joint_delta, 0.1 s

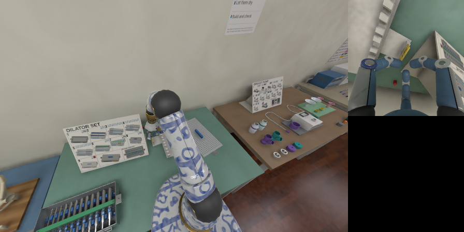R joints -12 40 -7 97 19 44 -97, 547 102 79, -1 15 -99, -1 99 15, 19, tips 0 -18 133, 15 9 132, -15 8 133. Torso joints 580. Base. Camera 17 123 769, 67 -25 -70, -34 -94 0

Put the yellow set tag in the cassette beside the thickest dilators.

R505516508504505479494501t500500500i500500500m500500500
